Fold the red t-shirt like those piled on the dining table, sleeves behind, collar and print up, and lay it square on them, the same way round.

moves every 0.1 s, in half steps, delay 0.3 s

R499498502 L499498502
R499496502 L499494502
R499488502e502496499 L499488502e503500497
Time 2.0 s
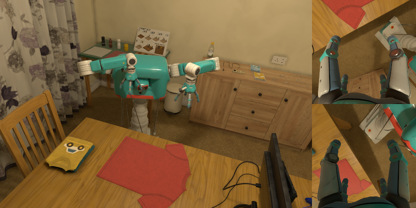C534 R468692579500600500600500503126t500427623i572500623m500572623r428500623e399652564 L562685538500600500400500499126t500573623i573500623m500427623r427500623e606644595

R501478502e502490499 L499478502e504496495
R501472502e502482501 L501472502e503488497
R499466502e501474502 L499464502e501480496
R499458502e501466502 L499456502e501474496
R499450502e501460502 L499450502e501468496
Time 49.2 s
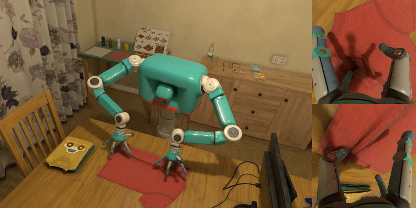C534 R455752488487593465466463414089t500448623i594500610m500551623r406500610e414676553 L537752454487593465466463414090t500552623i596500608m500449623r408500612e616690469

R494498489 L494498480
R495498491 L494496480
R497496490 L492496481
R497496490 L492498481
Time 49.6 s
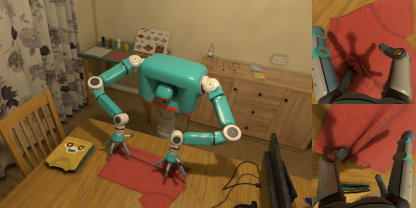C534 R454752485487593465466463414089t500448623i594500610m500551623r406500610e415676552 L536752450487593465466463413090t500552623i596500608m500449623r408500612e614690468

R497498490 L493498483
R497498490 L493496483
R497496490 L493496483
R496496488 L492498481
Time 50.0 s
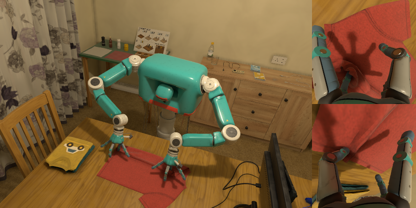C534 R453752483487593465466463413089t500448623i594500610m500551623r406500610e416676552 L534752446487593465466463414090t500552623i596500608m500449623r408500612e613689468

R495498491 L495498482
R497498495 L497496490
hold
hold
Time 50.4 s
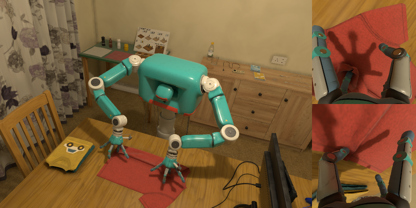C534 R453752480487593465466463414089t500448623i594500610m500551623r406500610e417676551 L532752442487593465466463414090t500552623i596500608m500449623r408500612e611689467

hold
R500488500503500501500t500503500i502500498m500497500r498500498 L500498496502500499500
R498478496506500499500t500511500m500489500 L497500490504500500500
R498472492509500495500t500512500m500487500 L493498488506500499500
R497470490509500495500m500488500 L493498488507500496500
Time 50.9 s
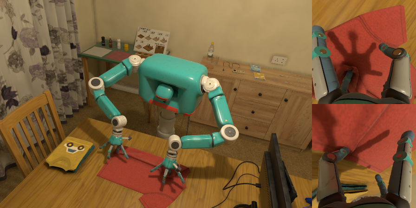C534 R452752480487593465466463414089t500448623i594500610m500551623r406500610e417676550 L532752441487593465466463414090t500552623i596500608m500449623r408500612e610689467

R494470489512500496500t500510500m500488500 L493498486505500497500
R493472488512500496500t500512500m500488500 L493498488505500497500
R494474485512500496500t500512500m500489500 L496498488506500499500
R496476484513500495500t500507498i502500498m500490498r498500498e515482481 L493498488506500499500
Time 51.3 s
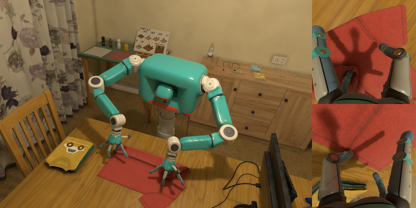C534 R452747478489595470466468412067t500459623i593500611m500540623r407500611e417673549 L531752439488594469466467412090t500552623i596500608m500449623r408500612e608688466

R495480482513500495500t500503500i503500497m500498500r497500497 L493500488505500497500
R493482483512500496500t500507498i502500498m500491498r498500498 L493498488505500497500
R493484483512500496500t500515495i500500499m500482493r500500499 L495498487505500497500
R493486483512500496500t500502499i503500497m500496499r497500497 L495498487506500499500
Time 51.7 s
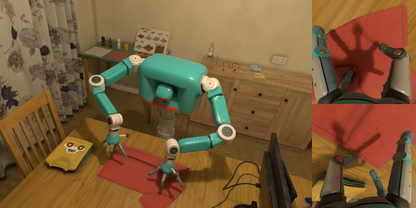C534 R451743475492598480465478409043t500472623i593500611m500528623r407500611e419670546 L530753436489596474465472411090t500552623i596500608m500449623r408500612e605688466

R494490485509500495500t500495502i503500497m500506502r497500497 L494500489506500499500
R494492489507502496500i504500497r496500497 L494498489505500497500
R497494495 L496496493
hold
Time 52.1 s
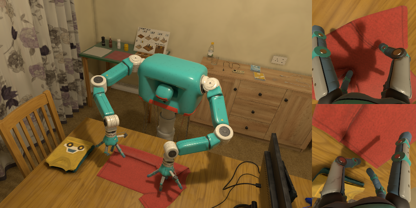C534 R449740471495599488464488407020t500482620i591500613m500516619r409500613e424668542 L528753433491597478465476409090t500552623i596500608m500449623r408500612e601687465

Ri503500497r497500497
Ri503500497r497500497
hold
hold
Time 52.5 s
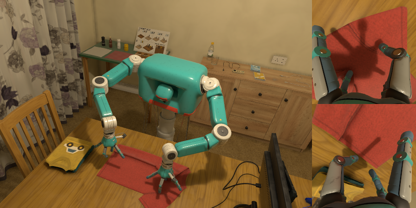C534 R448739470497600492463491407039t500473623i594500611m500526623r406500611e426668540 L528753431493598481464479409090t500552623i596500608m500449623r408500612e599687465

hold
L504482503498504501500
L505466504496508502500
L504458507495510503500
L503460510495512503500
L502470512495514503500
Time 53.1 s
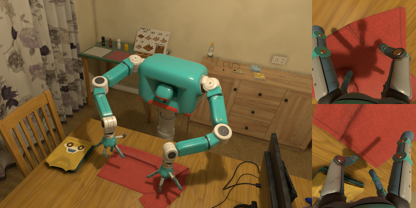C534 R448739470497600492463491407040t500473623i594500611m500527623r406500611e426669540 L528751431492598480463478410090t500552623i596500608m500449623r408500612e600686465

L502482517495514503500
L501490524495516503500
L501490531496516505500
L500492538497518504500
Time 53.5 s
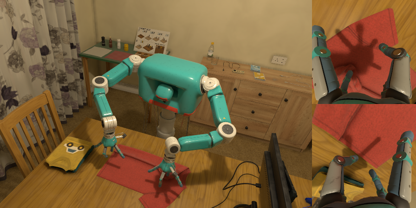C534 R448739470497600492463491407040t500473623i594500611m500527623r406500611e426668540 L528744433488597477455474415090t500552623i596500608m500449623r408500612e604683464

L503494544496518502500
L503494548495518503500e519494501
L501494549496518505500
L500494547496518505500
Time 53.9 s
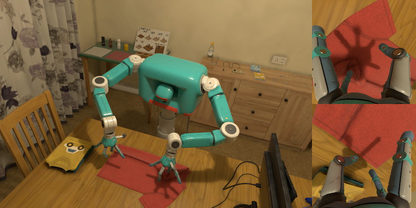C534 R448739470497600492463491407040t500473623i594500611m500527623r406500611e426669540 L528743440482595476445470422090t500552623i596500608m500449623r408500612e608683464

L502496546496518502500
L501496540496518502500
L502498535497518504500
L501504527497512504500
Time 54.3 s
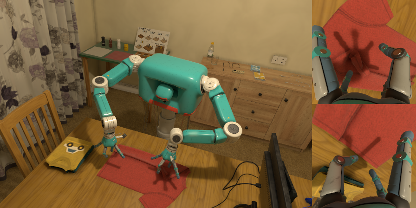C534 R448739470497600492463491407040t500473623i594500611m500527623r406500611e426668540 L528742450476594475436466431090t500552623i596500608m500449623r408500612e612682465

L501510520498508501500
L499524516
L500536513
L501540511
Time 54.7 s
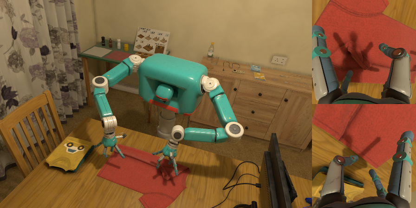C534 R448739470497600492463491407040t500473623i594500611m500527623r406500611e426668540 L528743456472593476430463439090t500552623i596500608m500449623r408500612e615683466

L501534506
L493520499
L485506492
L483498489
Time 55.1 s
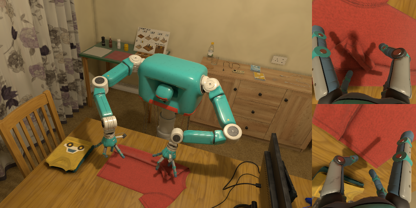C534 R448739470497600492463491407040t500473623i594500611m500527623r406500611e426668540 L528751459472593476429463440090t500552623i596500608m500449623r408500612e614687467

L483496489
L482496487
L482496487
L482496487
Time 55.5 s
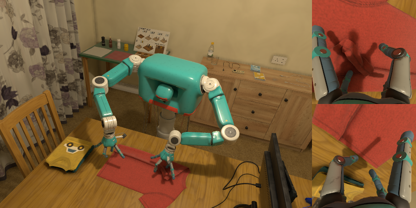C534 R448739470497600492463491407040t500473623i594500611m500527623r406500611e426668540 L525753457472593476429463440090t500552623i596500608m500449623r408500612e612689467

L483496489
L482496487
L482496487
L485496488
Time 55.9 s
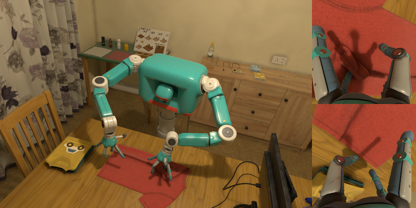C534 R448739470497600492463491407040t500473623i594500611m500527623r406500611e426668540 L521753454472593476429463440090t500552623i596500608m500449623r408500612e608689467

L485496488
L482496487
L482496487
L484498486502498499500
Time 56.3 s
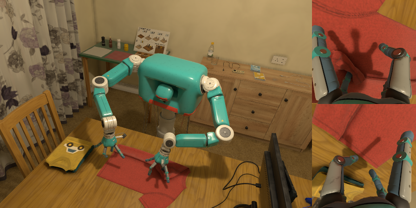C534 R448739470497600492463491407040t500473623i594500611m500527623r406500611e426668540 L517752451472593476429463440090t500552623i596500608m500449623r408500612e604689466

L484498486503496496500
L484496486504496495500
L484496486504498495500
L485498485503498496500
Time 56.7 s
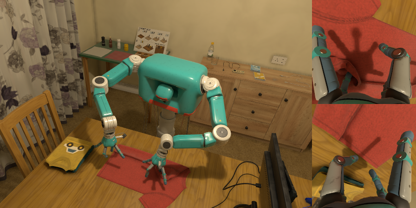C534 R448739470497600492463491407040t500473623i594500611m500527623r406500611e426668540 L513753448473593477430464439090t500552623i596500608m500449623r408500612e600689466

L484498483503496496500
L484498483504496495500
L485500485504496495500
L484500486503498496500
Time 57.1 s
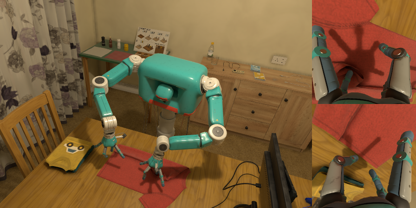C534 R448739470497600492463491407040t500473623i594500611m500527623r406500611e426668540 L510753445476595479430468436090t500552623i596500608m500449623r408500612e594688466

L484498486503498496500
L484498483503498496500
L487498484504496495500
L493498490
